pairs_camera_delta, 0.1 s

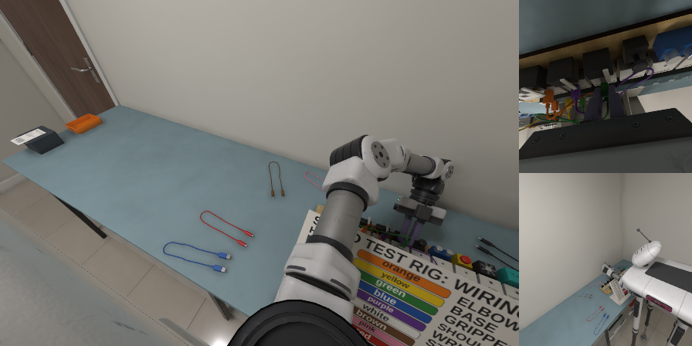R 443 201 612, -30 95 10, 89 32 -32, 13. Base. Camera 643, 0 -71 -71

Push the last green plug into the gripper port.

position x=+0 y=+6 z=+4 rotation rx=-0.1 ry=+0.1 rz=-0.1 grip=-13 | base forward=+0 left=+0 turn_left=+0.0
